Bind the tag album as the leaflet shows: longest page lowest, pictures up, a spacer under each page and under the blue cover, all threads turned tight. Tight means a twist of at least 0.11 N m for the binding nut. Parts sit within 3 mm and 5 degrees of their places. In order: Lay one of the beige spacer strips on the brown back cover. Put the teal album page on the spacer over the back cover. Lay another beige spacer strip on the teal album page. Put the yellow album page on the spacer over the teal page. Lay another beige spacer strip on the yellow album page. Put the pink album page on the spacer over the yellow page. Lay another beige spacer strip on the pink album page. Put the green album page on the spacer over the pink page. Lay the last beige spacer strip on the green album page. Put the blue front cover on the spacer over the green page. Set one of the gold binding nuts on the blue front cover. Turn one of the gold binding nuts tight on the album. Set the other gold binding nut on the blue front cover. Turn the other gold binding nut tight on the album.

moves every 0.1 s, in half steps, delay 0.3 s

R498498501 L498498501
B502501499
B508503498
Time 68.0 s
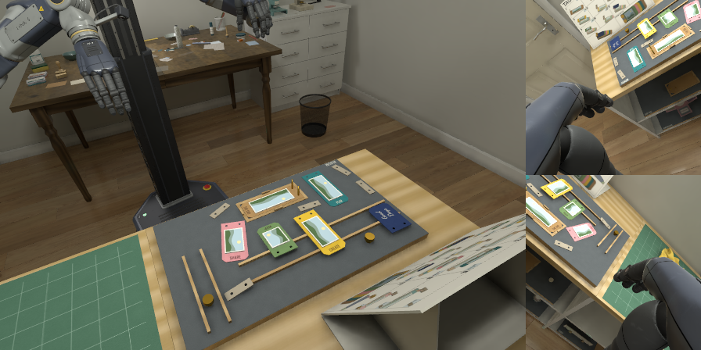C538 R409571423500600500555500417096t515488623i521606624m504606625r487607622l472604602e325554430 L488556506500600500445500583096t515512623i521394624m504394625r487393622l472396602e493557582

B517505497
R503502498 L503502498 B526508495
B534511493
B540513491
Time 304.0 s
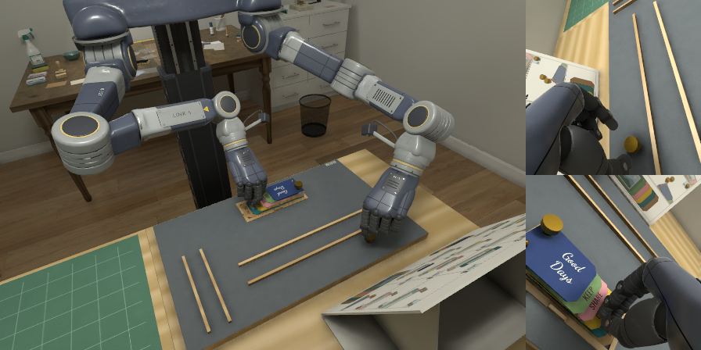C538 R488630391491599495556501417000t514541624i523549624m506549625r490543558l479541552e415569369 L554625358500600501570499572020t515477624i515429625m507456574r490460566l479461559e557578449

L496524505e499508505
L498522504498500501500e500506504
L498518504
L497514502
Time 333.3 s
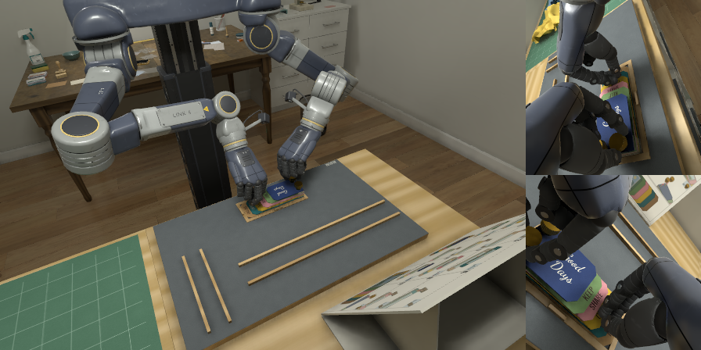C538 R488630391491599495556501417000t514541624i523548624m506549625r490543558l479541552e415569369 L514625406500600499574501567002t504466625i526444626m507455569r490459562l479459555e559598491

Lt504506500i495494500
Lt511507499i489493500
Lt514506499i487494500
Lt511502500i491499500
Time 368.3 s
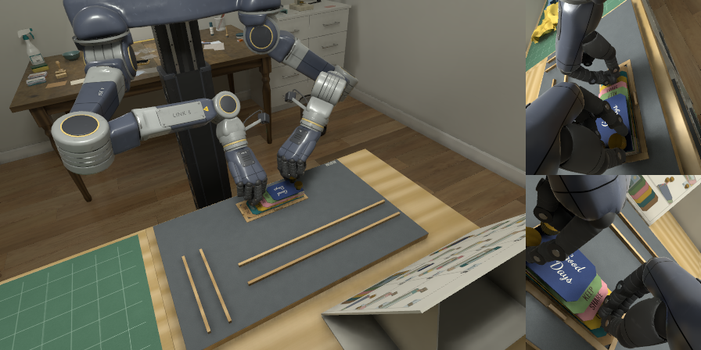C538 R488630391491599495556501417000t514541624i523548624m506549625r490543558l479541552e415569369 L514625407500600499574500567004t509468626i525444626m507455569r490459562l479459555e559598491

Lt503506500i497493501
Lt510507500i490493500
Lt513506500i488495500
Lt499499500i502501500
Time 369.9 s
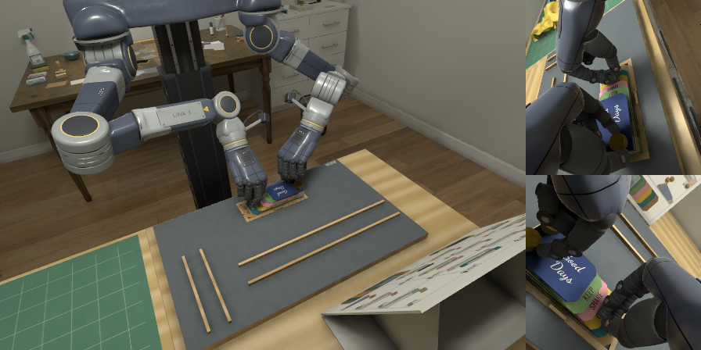C538 R488630391491599495556501417000t514541624i523548624m506549625r490543558l479541552e415569369 L514625406501600500574500567009t515470625i515437626m506456574r490460566l478461560e559597490

L498498501500520500500t504466486i505528487m500500497r500500497
L497498499500530500500m500500497r500500497l501500497
L497500499500536500500m500500497r500500497
L496500500500536500500i505529486m500500497r500500497l500500498
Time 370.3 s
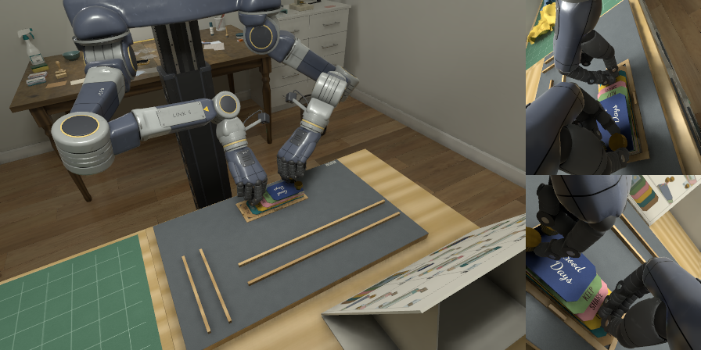C538 R488630391491599495556501417000t514541624i523548624m506549625r490543558l479541552e415569369 L514625406501600500577499564006t515469624i515439625m506456572r490460564l479461558e560597489

L496498500500528500500t502468486m500500497r500500497l500500498e509486479
L497498502500514500500
Lm500500497r500499497l500499498
hold
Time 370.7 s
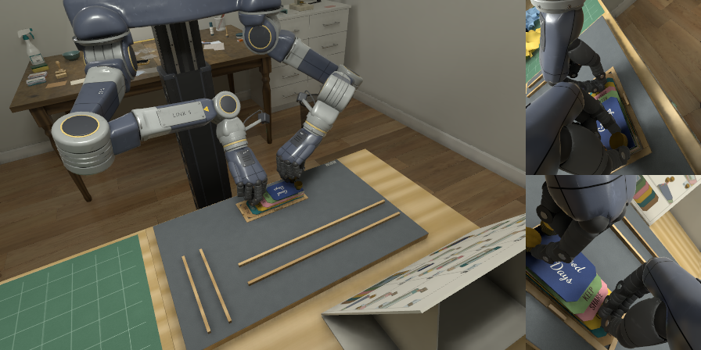C538 R488630391491599495556501417000t514541624i523548624m506549625r490543558l479541552e415569369 L514625406501600500590499544006t517468624i516439625m506456568r490460561l479461555e561595484

Lt501468486m500500497l500499498
L496500500501510502500
L496498500501524502500t500468486m500499498r500499499l500499499
L496498500501532502500
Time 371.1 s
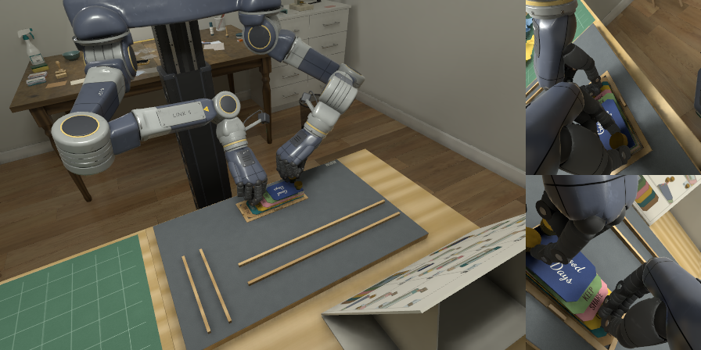C538 R488630391491599495556501417000t514541624i523548624m506549625r490543558l479541552e415569369 L514625406501600500592499538006t517468624i515439625m506456565r490459558l479460553e562594483

L496498500500534500500
L496498500500528500500r499498499l500499500
hold
hold
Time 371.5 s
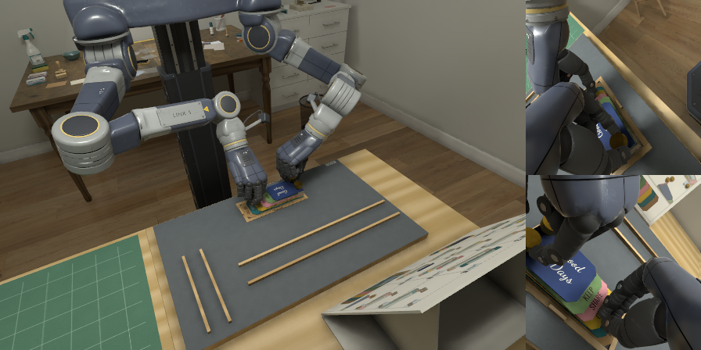C538 R488630391491599495556501417000t514541624i523548624m506549625r490543558l479541552e415569369 L514625406500600500597500525006t517468624i516439625m506455563r490459556l478459551e562592479

hold
L494498501500516500500
L494498501498530501500e505482472
L494498501498536501500
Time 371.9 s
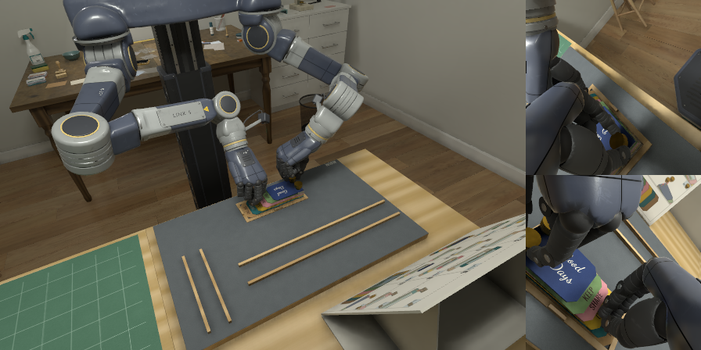C538 R488630391491599495556501417000t514541624i523548624m506549625r490543558l479541552e415569369 L514625406500600500599500513006t517468624i516439625m506455562r490457556l478458551e562591476

L494498501500534500500t499468486
L494498501501522502500
L496498500501508502500
hold
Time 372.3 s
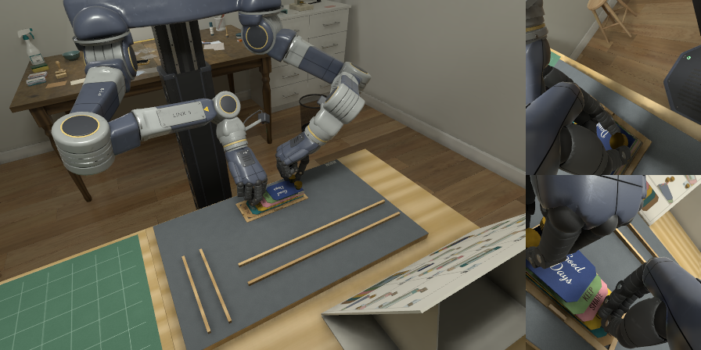C538 R488630391491599495556501417000t514541624i523548624m506549625r490543558l479541552e415569369 L514625406500600499600500495006t517468624i516439625m506455562r490457556l478458551e563589472

hold
L498500501500500500500
Lt498468486
hold
hold
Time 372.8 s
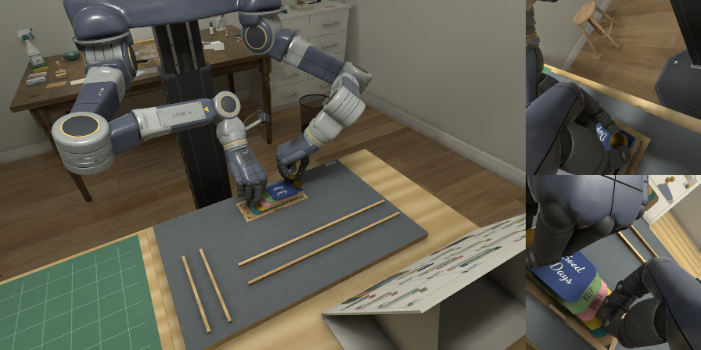C538 R488630391491599495556501417000t514541624i523548624m506549625r490543558l479541552e415569369 L514625406499600500599501486006t517468624i516439625m506455562r490457556l478458551e563588470

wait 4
Lt497477491i504521491
Lt499493498i501507498
Lt500501500i500499500
Lt500502500i500498500
Lt500503500i500497500
Lt500504500i500496500m500500501
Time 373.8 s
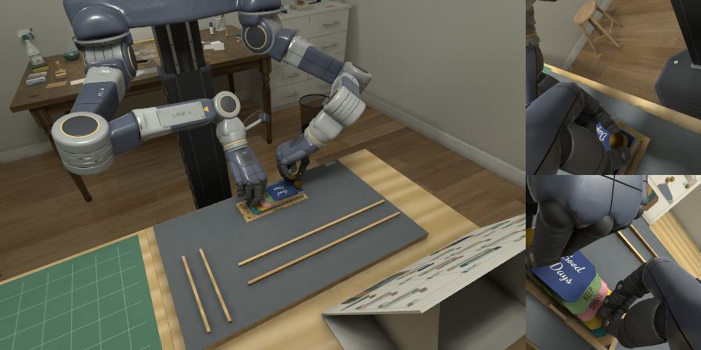C538 R488630391491599495556501417000t514541624i523548624m506549625r490543558l479541552e415569369 L514625406500600500599500487007t517468624i516438625m506455562r490457556l478458551e563588470

Lt499506499i500495500m500500502r500501502l500500503
Lt498503500m500501507r500502506l501502505
Lm500502508r500501504l501503506
Lm500501508r500501506l501502504
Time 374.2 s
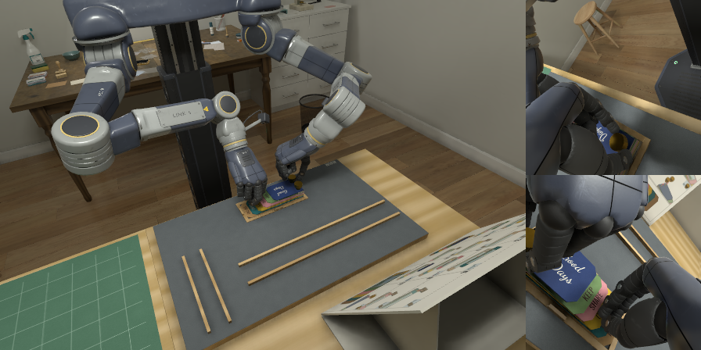C538 R488630391491599495556501417000t514541624i523548624m506549625r490543558l479541552e415569369 L514625407499600500599501486014t517473625i515434625m506455563r490457556l478458551e563588470

Lm500501504r500501505
Lm500500502r500502503l500500502
L500498500500492500500m500500502r500500502
L497498499501464497500r500500501
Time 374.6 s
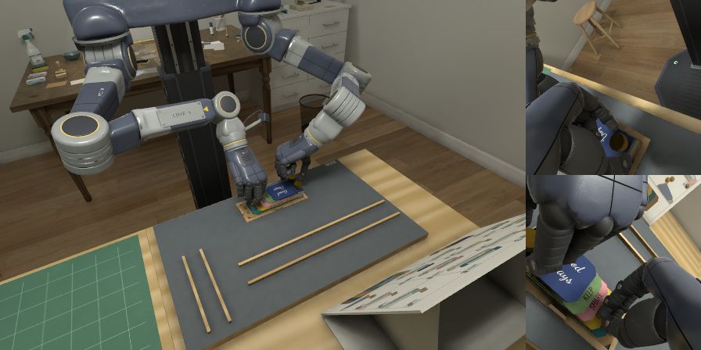C538 R488630391491599495556501417000t514541624i523548624m506549625r490543558l479541552e415569369 L514625406499600500599501486017t515476625i516431625m506457572r490459563l479461558e563588470

L494498501501434497500
L496498500500422500500e496526569
L498498501500420500500
L498500501500420500500
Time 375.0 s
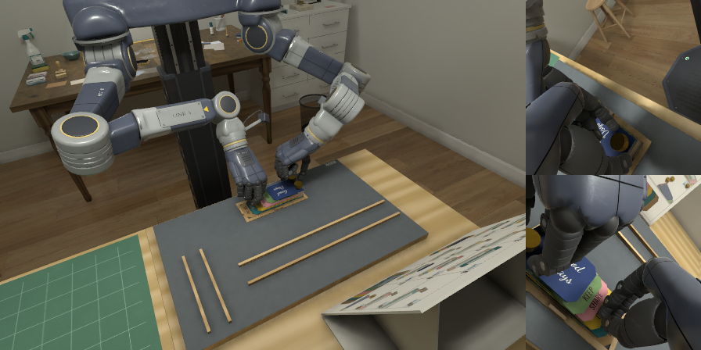C538 R488630391491599495556501417000t514541624i523548624m506549625r490543558l479541552e415569369 L514625406500600500600500498017t515476625i516431625m506457574r490460566l478461559e563589472

L497500499500420500500
L499500498500420500500
L500500500500428500500e482522533
L500498500498456501500
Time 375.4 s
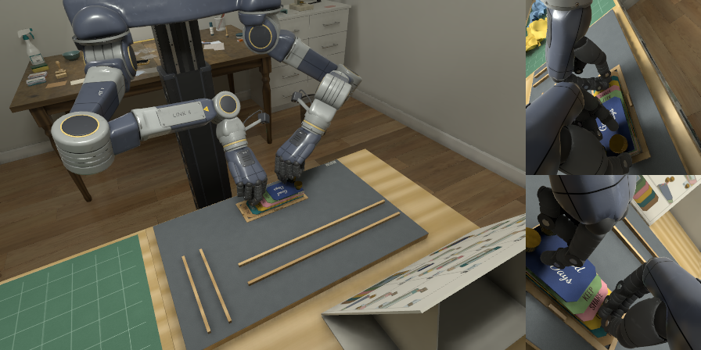C538 R488630391491599495556501417000t514541624i523548624m506549625r490543558l479541552e415569369 L513625406500600501579499561017t515476625i516431625m506457574r490460566l478461559e561595487

hold
hold
hold
hold
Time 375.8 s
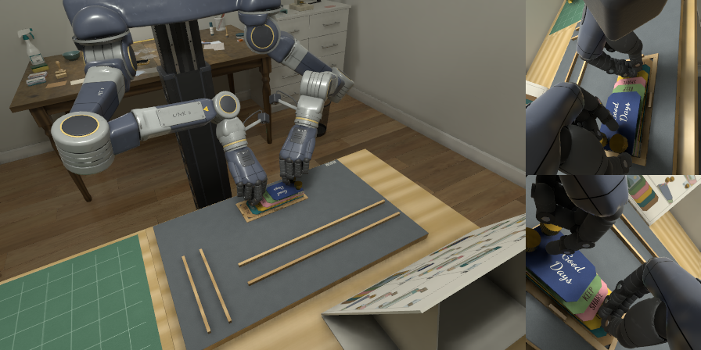C538 R488630391491599495556501417000t514541624i523548624m506549625r490543558l479541552e415569369 L513625406499600500547501588017t515476625i516431625m506457574r490460566l478461559e557600494

L498500501501500497500t500494500i500503501
L501502502
Lt500494500i500505500
Lt500495500i500507500
Lt499500500i500507500
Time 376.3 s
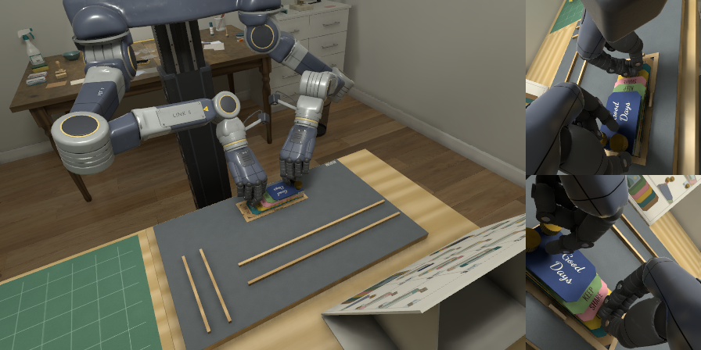C538 R488630391491599495556501417000t514541624i523548624m506549625r490543558l479541552e415569369 L513625406500600500547500588013t515473625i516432626m506457574r490460566l478461559e557600494

Li500504500
L497500499500506500500t501486496i502512496m500500499r500500499
L498500501500516500500t503473490i504523490m500500497r500500497l501500497
L498500501500526500500t504465485i506530485
